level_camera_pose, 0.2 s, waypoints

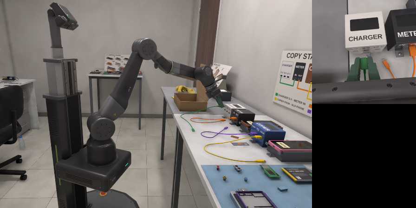R 398 305 1104, 56 83 4, 7 0 -100, 15. Base. Camera 382, 1 27 96, 100 -4 0
R600576526556583504507500400015 B500500500

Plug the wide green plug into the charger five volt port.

R600579530556583504507500400000
